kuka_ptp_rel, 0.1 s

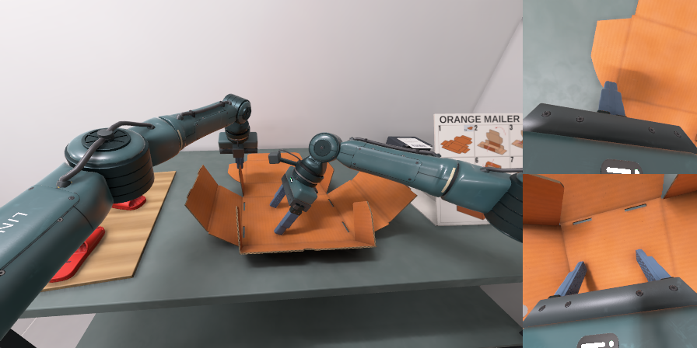R joints 92 30 -89 87 110 -71 -41, 501 -32 18, -4 47 -88, 100 9 0, 89. L joints 101 0 -103 30 94 -77 36, 696 84 64, 35 5 -93, 9 -100 -1, 0. Torso joints 244. Base. Head 1 30. Camera 118 2 358, 87 2 -49, 2 -100 0

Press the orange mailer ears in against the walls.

R: PTP_REL {A1 -0.02, A2 -0.05, A3 0.00, A4 -0.11, A5 0.02, A6 -0.03, A7 -0.06}
R: GRIP(90.0)
L: PTP_REL {A1 -0.07, A2 -0.15, A3 0.01, A4 -0.34, A5 0.04, A6 -0.01, A7 -0.19}
